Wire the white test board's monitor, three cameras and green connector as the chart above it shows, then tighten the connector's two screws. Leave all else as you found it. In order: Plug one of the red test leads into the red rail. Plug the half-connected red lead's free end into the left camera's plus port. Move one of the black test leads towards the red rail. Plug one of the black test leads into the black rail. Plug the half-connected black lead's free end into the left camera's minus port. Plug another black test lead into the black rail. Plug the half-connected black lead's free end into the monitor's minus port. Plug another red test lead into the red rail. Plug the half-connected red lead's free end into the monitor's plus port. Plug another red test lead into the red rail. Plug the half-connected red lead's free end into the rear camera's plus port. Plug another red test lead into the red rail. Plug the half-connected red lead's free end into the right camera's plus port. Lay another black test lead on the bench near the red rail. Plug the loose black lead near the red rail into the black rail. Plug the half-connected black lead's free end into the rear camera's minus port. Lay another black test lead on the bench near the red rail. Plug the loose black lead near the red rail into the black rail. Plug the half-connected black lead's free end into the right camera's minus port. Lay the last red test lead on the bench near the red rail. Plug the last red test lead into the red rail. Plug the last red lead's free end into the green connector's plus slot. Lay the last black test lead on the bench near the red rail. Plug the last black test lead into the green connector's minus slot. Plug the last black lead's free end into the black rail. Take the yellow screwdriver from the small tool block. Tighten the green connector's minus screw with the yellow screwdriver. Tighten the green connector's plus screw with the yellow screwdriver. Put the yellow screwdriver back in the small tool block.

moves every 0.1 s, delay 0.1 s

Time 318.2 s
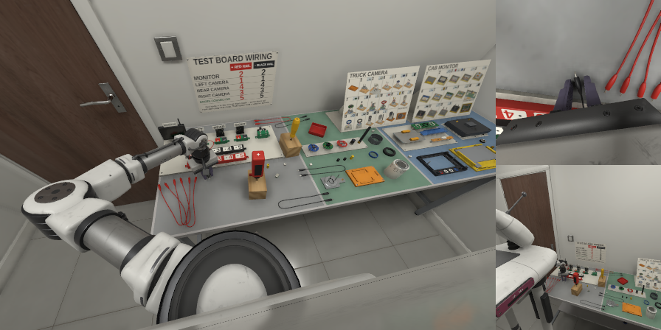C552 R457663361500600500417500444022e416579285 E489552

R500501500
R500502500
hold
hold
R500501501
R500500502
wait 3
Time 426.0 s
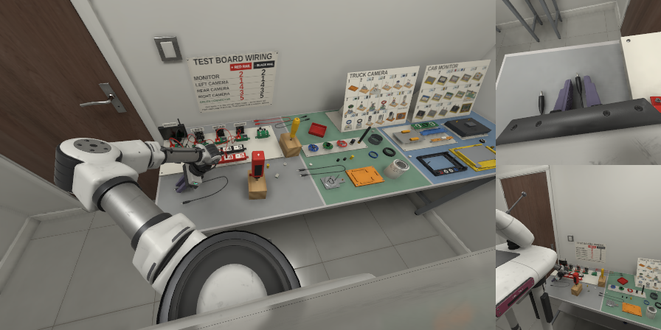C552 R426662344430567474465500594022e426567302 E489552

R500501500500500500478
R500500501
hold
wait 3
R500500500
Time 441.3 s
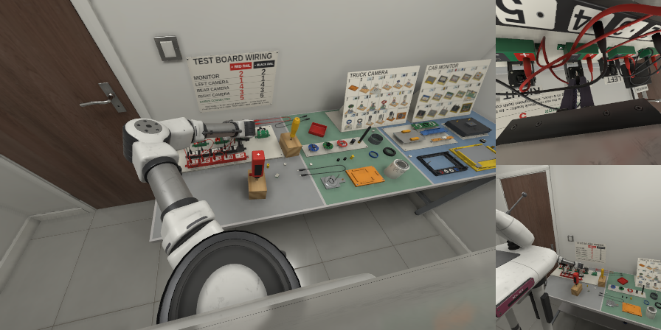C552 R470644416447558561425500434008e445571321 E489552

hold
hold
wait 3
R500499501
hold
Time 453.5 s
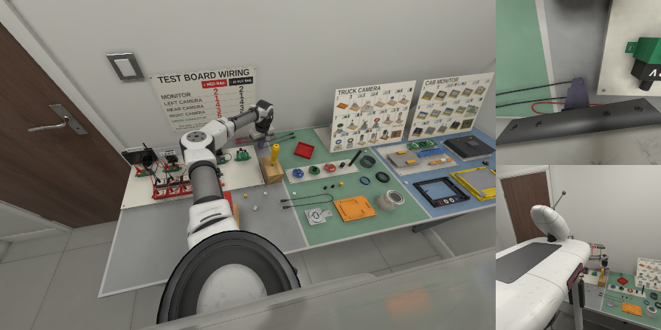C552 R519663406500600500411500455000e468589333 E489552

hold
hold
hold
hold
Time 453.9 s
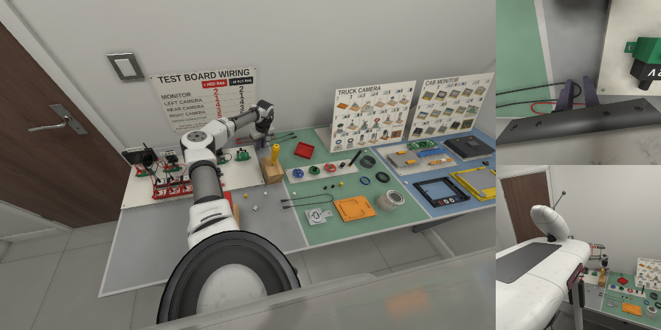C552 R519663406499600500411500455025e468589334 E489552

hold
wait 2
R501493500
R501483500
R500475500
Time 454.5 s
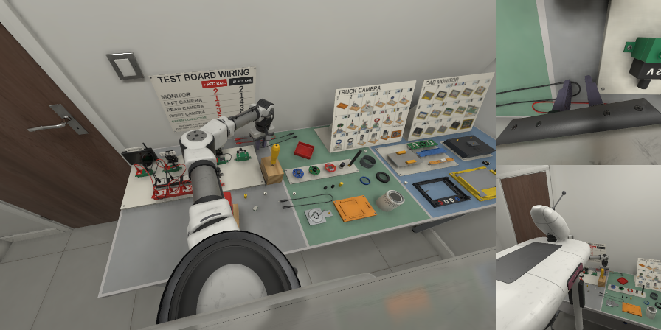C552 R519661406499600500411500455026e468589333 E489552

R500471500
R500475500e497484500
R500482500
R500490500
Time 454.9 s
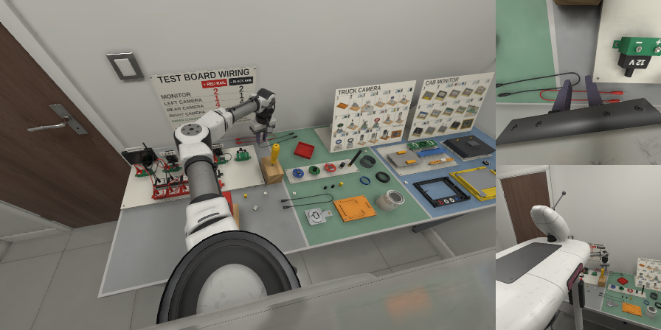C552 R519650406499600501411500455026e466583334 E489552

hold
hold
hold
R500491500
R500484500
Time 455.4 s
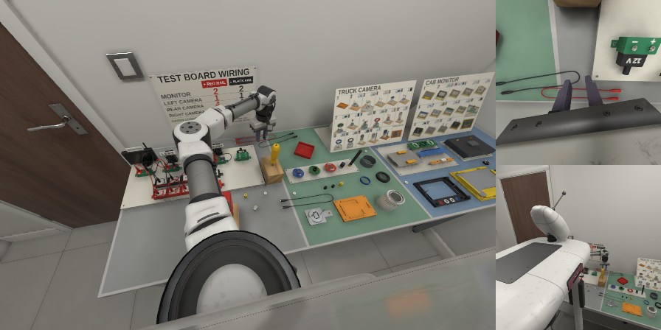C552 R519648406499600500411500455026e466581334 E489552

R499489500
R499500500
R499509500
R500513500
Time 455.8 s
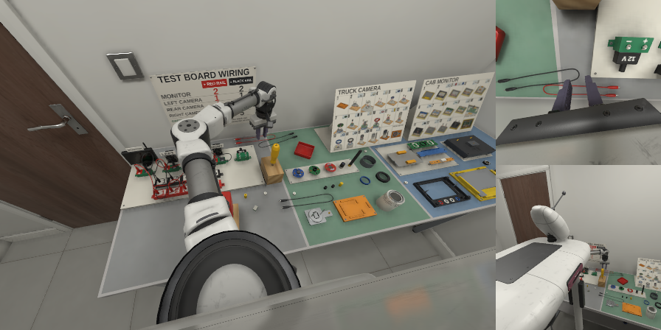C552 R519644406500600500411500455026e466580334 E489552

R500509500
hold
hold
R501508501
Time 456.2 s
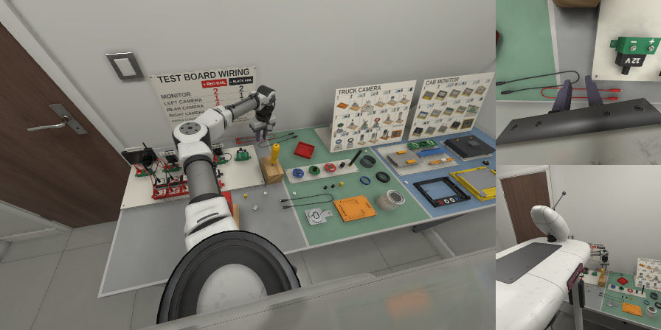C552 R519648406499600500411500455026e466582333 E489552

R502517501
R503524501e505509501
R503525501
R502522501
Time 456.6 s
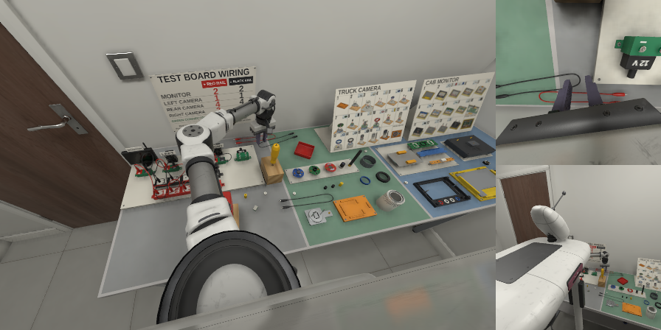C552 R520654406500600500411500455026e467585334 E489552

R500517500
R500511500
R500506500
R500504500
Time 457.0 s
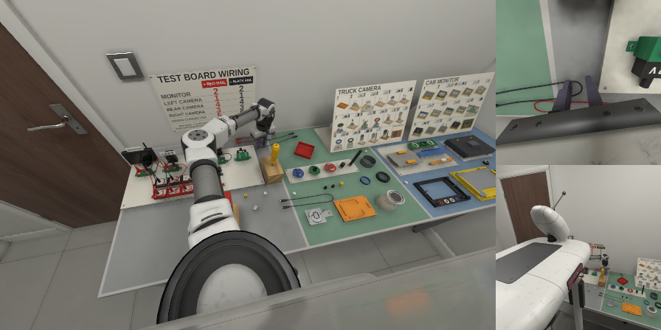C552 R520662407500600500411500455026e469589334 E489552

R499504500
hold
hold
R500502500500500500474
hold
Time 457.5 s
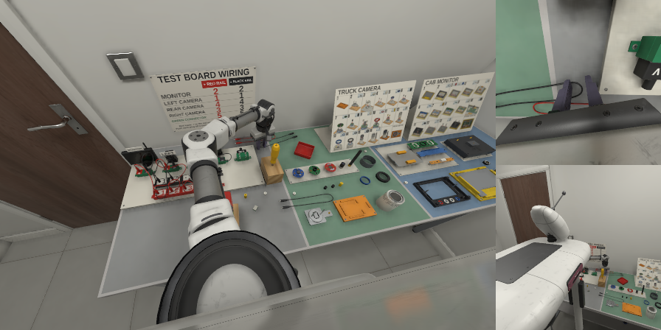C552 R520663407500600500411500455026e469589334 E489552

hold
R499501499
R499501499
hold
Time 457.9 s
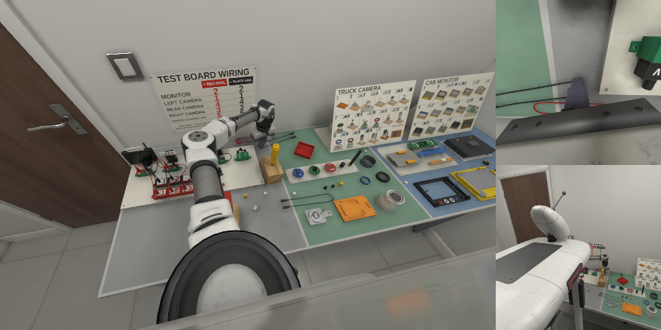C552 R520663407500600501411500455000e469589334 E489552

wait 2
R499501500499500500526
hold
R500501500500500500500
hold
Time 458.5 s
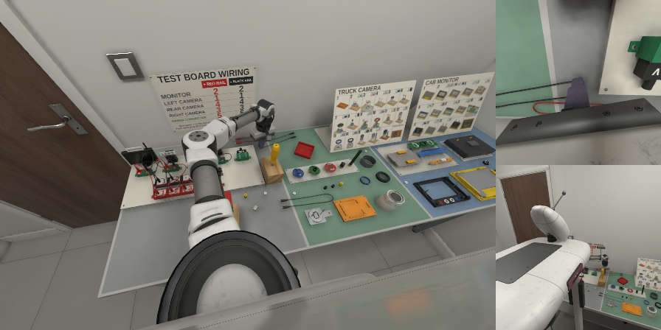C552 R520663407500600500411500455000e469589334 E489552

hold
hold
hold
hold
R501492500
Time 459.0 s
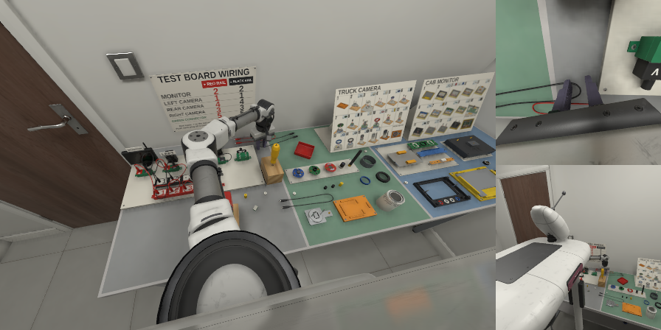C552 R520663407500600500411500455026e469589334 E489552

R501483500
R500475501e497486500
R500471501e497483500
R500475500e497484500
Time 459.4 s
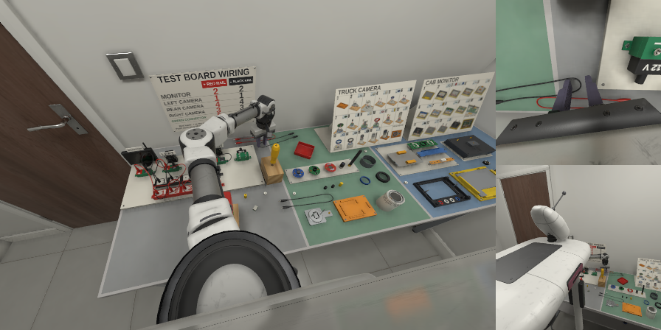C552 R520657407500600500411500455026e468586334 E489552

R500482500e498490500
R500490500
hold
hold
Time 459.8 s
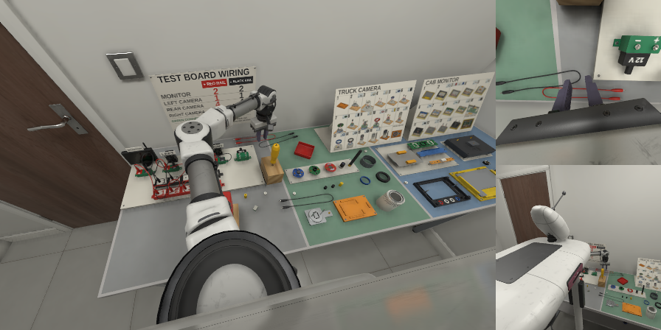C552 R520648407500600500411500455026e467581334 E489552

hold
R498508503500501500500
R496517506500503500497
R496523507500504500500
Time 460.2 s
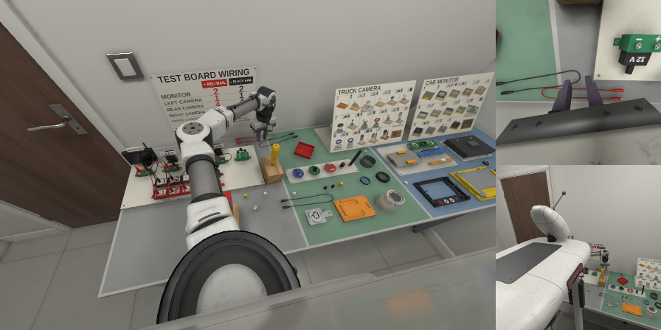C552 R519652408500600500410500457026e468584334 E489552

R496525506500503500500
R497522504500502500500
R498517502
R499510501
